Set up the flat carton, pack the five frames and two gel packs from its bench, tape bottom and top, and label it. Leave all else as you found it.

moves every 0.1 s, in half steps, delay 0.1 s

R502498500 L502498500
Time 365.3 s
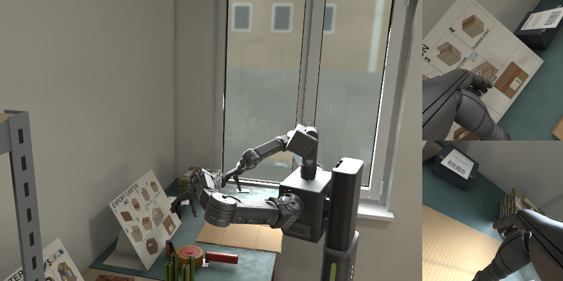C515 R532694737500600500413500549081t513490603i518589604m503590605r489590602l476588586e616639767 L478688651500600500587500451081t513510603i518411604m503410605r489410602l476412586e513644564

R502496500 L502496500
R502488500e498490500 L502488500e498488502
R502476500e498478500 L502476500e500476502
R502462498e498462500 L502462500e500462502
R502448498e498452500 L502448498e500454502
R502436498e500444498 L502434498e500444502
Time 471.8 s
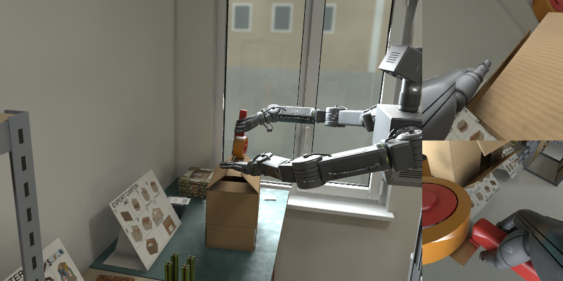C515 R535617734416533544458514410000t515528605i519544602m505530591r492526587l483530581e648593706 L530649645468589533562546436024t546413563i522381584m503371585r485379582l466398573e581603545

R498514468500486494500 L502568496e522544520
R498514468502486494500 L502570496t501500500e524546522
R496516468502486494500 L502574494500500502500e526548524
R496516468502488494500 L502572494t502501500
R496516468500488496500 L502568496i500499498
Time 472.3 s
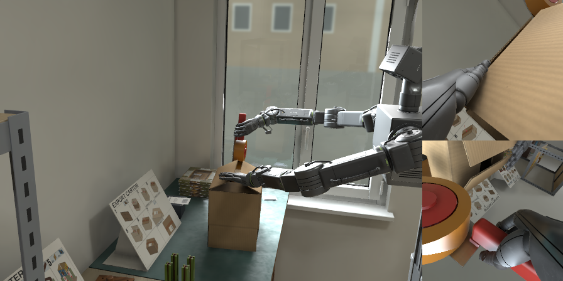C515 R534620728414535537467516407000t515528605i519544602m505530591r492526587l483530581e646594705 L530662645468588534562547437024t545412562i523380583m503371585r485379582l466398573e585612548

R498510464500490496500 L502556496i500498497
R496506460 L502544496t503502502
R496500456 L502530496t502502502i499499498
R494498454502498498500 Ll500499499
R496494458 Li500500498
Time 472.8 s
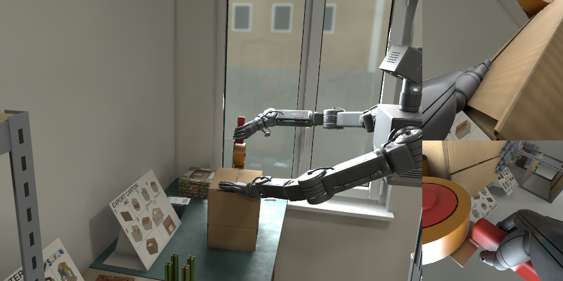C515 R533623722413537532472516405000t515528605i519543602m505530591r492526587l483530581e646594704 L530670645467588534561548437026t547413563i523379581m503371585r485378581l466397572e588617551

R496494464 Li500500498l500500499
Li499499497m501501501r500501501l500500499
R498496484 Li499499497l500502501
Li499498496m500501502r499501502l500500499
Lt501501501i500498496l500500498
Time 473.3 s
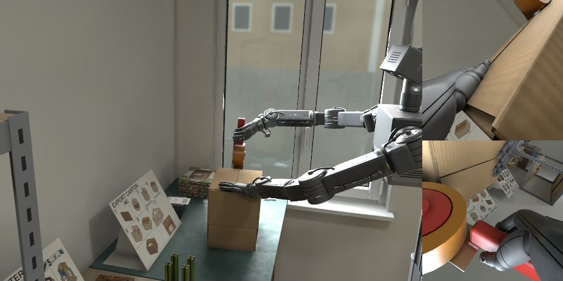C515 R532622717413537532472518406000t514527605i519542602m505529591r492526587l484530581e646594705 L530670645467588534561547437026t546413562i522379580m504371585r486378581l467397572e588617551

Li500497494l500500498
R500496496496500500500 Li500497494m500501501l500500498
Li500499498r500503503l499500497
Li501500500m500501501l499499497
R500496494 Lm500502502l499499496
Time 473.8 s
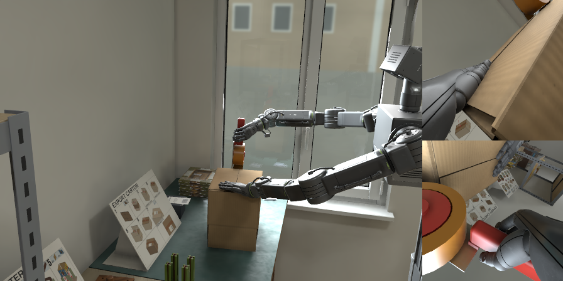C515 R532622717413537532473518405000t514527605i519542602m505529591r492526587l484530581e646594705 L530670645467588534561547437026t546413562i522378579m504371585r485378582l467397571e588617551

R500496484 Lm500501500r500501501l500500499
R498496476 Li500499499m500502501l500500501
R498496476 Lm500501500l500499500
Lm500502501l500499501
Ri499493496r500497497 Lm500501500l500501502
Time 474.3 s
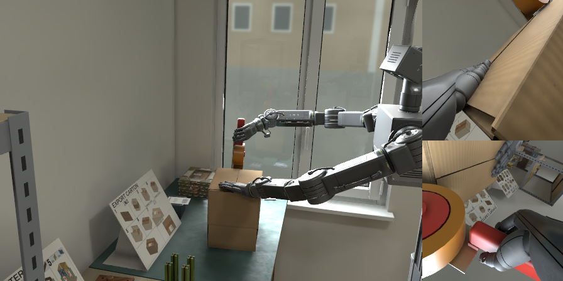C515 R532622715413537532472518406000t513526605i519541602m505529590r492526587l484531581e647593705 L530670645467588534561547437026t546413562i523378579m504371586r485378582l466396569e588617551

Ri498492496r501496495 Lm500502501
Rr502495494 Lm500501499
Lm500501499
R500496492i499492496r501496496 Lm500500497r500502502
R500484492i499492495 Lt500501501
